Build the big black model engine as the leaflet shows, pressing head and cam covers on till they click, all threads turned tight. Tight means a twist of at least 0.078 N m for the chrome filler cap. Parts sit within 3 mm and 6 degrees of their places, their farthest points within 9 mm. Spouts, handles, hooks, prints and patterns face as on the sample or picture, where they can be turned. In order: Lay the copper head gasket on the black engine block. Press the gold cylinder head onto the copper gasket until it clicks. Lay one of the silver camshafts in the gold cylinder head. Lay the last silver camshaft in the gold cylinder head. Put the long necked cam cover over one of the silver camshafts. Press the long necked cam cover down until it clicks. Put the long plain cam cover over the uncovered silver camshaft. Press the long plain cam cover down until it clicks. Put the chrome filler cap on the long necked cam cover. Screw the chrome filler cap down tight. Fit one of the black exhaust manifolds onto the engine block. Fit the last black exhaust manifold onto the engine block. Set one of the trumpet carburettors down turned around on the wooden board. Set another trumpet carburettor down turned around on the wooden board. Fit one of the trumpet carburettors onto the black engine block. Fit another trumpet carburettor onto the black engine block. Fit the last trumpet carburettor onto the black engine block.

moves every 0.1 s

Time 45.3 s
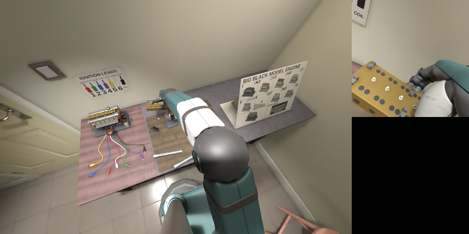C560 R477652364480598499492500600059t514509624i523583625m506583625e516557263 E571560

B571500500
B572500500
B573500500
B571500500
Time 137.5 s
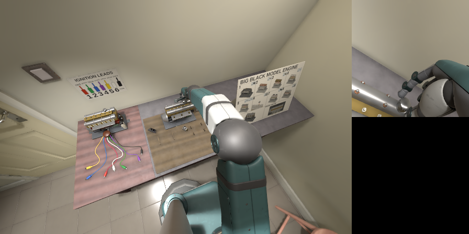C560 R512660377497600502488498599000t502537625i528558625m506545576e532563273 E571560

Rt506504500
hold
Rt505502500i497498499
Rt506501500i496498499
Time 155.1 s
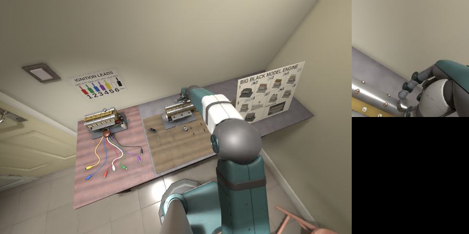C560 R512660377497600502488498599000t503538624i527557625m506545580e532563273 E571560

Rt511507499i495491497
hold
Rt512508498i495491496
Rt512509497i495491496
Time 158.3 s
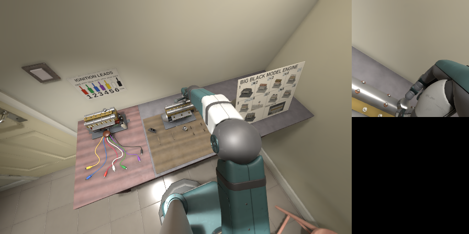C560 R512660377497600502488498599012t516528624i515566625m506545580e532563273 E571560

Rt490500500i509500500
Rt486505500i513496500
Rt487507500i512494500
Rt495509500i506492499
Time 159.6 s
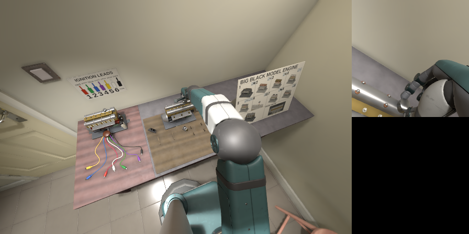C560 R512660377498600502488498599001t504536623i522559625m506545580e532563273 E571560

Rt515510497i495490496
Rt515511497
Rt511496501i497503500
Rt511494501i499505500
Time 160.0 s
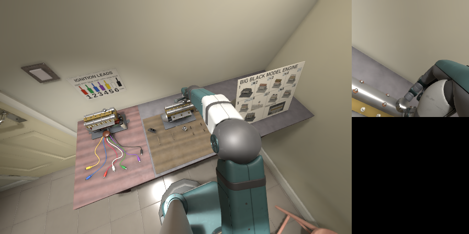C560 R512661377498600502488498599003t507535623i516561624m506545580e531563273 E571560

Rt510492501i499507500
Rt504495500i501505500
Rt494498500i506502500
Rt487503500i512497500
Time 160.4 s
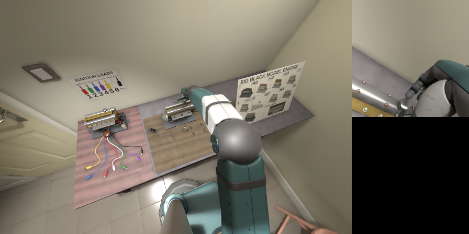C560 R512660377497600502488498599013t514528624i517567625m506545580e532563273 E571560

Rt485507500i513494500
Rt491508500i508492500
Rt500510500i501491499
Rt508513499i495488497
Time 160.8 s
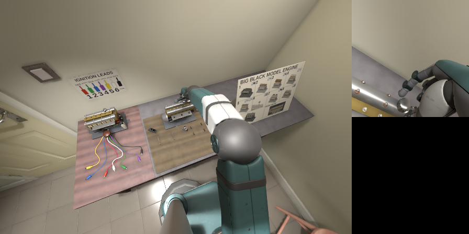C560 R512660377497600502488498599002t501535624i529559625m506545580e532563273 E571560

Rt511513498i494487496
Rt511507499i495491497
hold
Rt511507498i494491496
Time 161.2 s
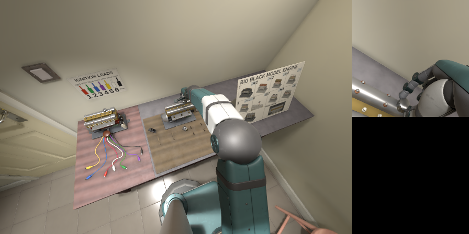C560 R512660377497600502488498599000t504537624i526558625m506545580e532563273 E571560

Rt512508497i494491496
Rt513509497i494491496
Rt514510497i495490496
Rt515510497i496490496
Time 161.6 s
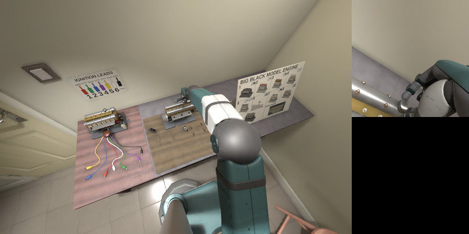C560 R512660377498600502488498599001t504536623i520560625m506545580e532563273 E571560

Ri497489496
Rt516511496i498489496
Rt512507498i499492497
Rt511499500i498500499
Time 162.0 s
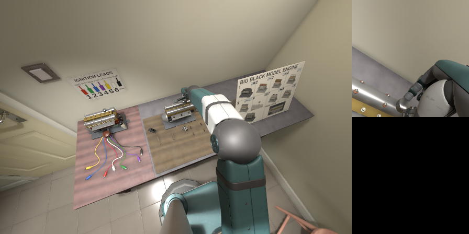C560 R512661377498600502488498599002t506535623i516561625m506545580e531563273 E571560

Rt511492501i498507500
hold
hold
Rt501498500i500502500
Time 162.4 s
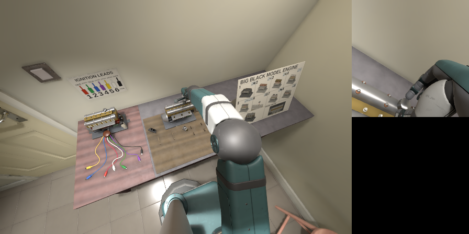C560 R512660377498600502488498599013t517528624i515567625m506545580e532563273 E571560

hold
Rt500501500
Rt500499500m500499498
Rt499499501i500500501m500498495
hold
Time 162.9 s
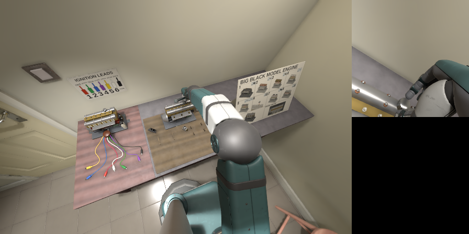C560 R512660377497600502488498599013t516527624i515567625m506544577e532563273 E571560

R500498499t499497501i500502501
R500493499m500500498
R500488500
R500484500
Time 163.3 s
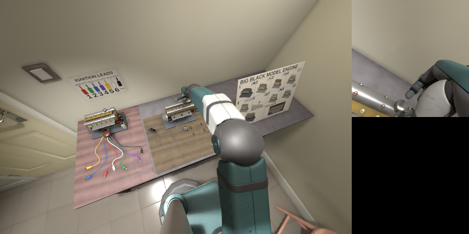C560 R512657377497600502488498599016t515525625i515568626m506544575e532562272 E571560

R500482500
R500482500
R500485500
R500492499
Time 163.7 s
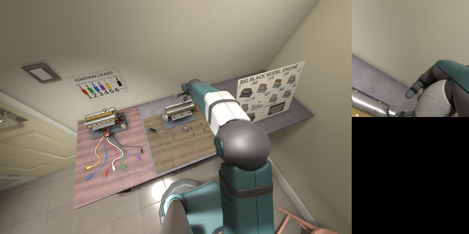C560 R512651377497600502488498599016t515525625i515568626m506544574e532559270 E571560

hold
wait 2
Rt500498500i499504500
Rt500488502i499515502
Rt500478501i499524501
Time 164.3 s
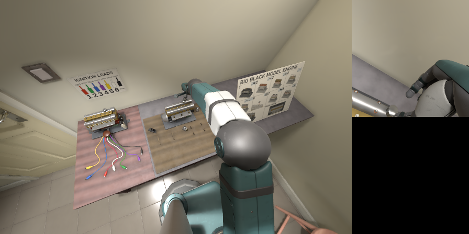C560 R512650377497600502488498599021t515522625i515573626m506544574e532559270 E571560

Rt500468499i500531498
Rt500474497i501523496
Rt500483497
hold
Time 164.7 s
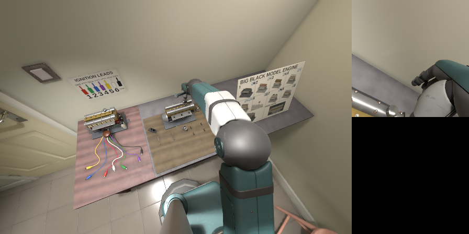C560 R512650377497600502488498599067t515491624i515602625m506544574e532559270 E571560

Rt500497499i500504499
hold
R501500500t500503501i500498500
R510502497499504502500t500515502i500487501
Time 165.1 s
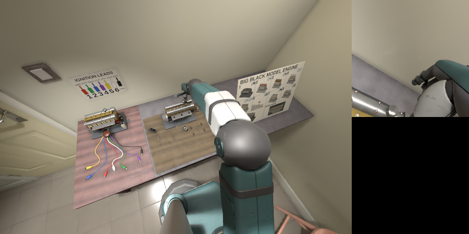C560 R512651377497600502488498599070t515488623i515603625m506544574e532559270 E571560

R522504492497509504500t500516500
R537508486495516507500i500492499
R549511480494521509500t500507494i500493490
R557514475493526510500t500509489i500490484
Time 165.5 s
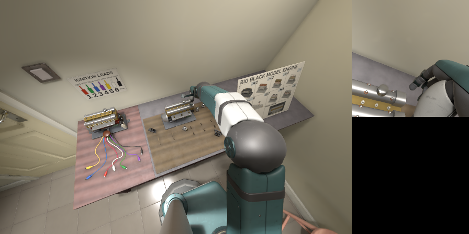C560 R525654371488599497509504599046t515505623i515588624m506544574e538556268 E571560

R560514471493528511500t501511484i501490483
R561515467493529511500t501510487i501491490
R560515464493530511500t501511492i501490496
R557516461493531511500t501510497i501490499
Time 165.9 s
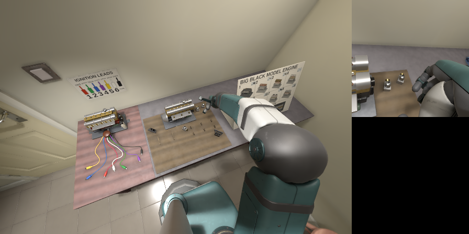C560 R549660358470595496547518586026t516518607i516574608m506544574e547552264 E571560

R555516458493531511500t501512499i501492500
R553517455494532511500t500500499i500499499
R551517453494533511500t499496500i500498500
R549517450494533511500t500502500
